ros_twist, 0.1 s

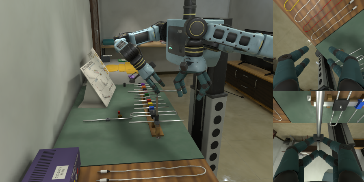R 270 119 246, -61 20 -77, -28 -96 -3, 17, tips 19 -17 130, 19 17 131, -19 5 127, -19 -5 127. L 295 409 313, -2 1 -100, 56 -83 -1, 50, tips 19 33 131, 19 -33 131, -19 -33 131, -19 33 131. Base. Camera 734 1026 579, -34 -88 -33, -93 36 -1

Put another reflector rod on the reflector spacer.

right_twist: {linear: {x: -0.007, y: -0.001, z: -0.022}, angular: {x: 0.00, y: 0.00, z: 0.00}}
right_gripper: {position: 0.002}
right_thumb: {thumb_x: 0.000, thumb_y: 0.000, thumb_z: 0.000}
right_index: {index_x: 0.000, index_y: 0.000, index_z: 0.000}
right_middle: {middle_x: 0.000, middle_y: 0.000, middle_z: 0.000}
right_ring: {ring_x: 0.000, ring_y: 0.000, ring_z: 0.000}
left_twist: {linear: {x: 0.000, y: 0.000, z: 0.000}, angular: {x: 0.00, y: 0.00, z: 0.00}}
left_gripper: {position: 0.050}
left_thumb: {thumb_x: 0.000, thumb_y: 0.000, thumb_z: 0.000}
left_index: {index_x: 0.000, index_y: 0.000, index_z: 0.000}
left_middle: {middle_x: 0.000, middle_y: 0.000, middle_z: 0.000}
left_ring: {ring_x: 0.000, ring_y: 0.000, ring_z: 0.000}
cmd_vel: {linear: {x: 0.000, y: 0.000}, angular: {z: 0.00}}
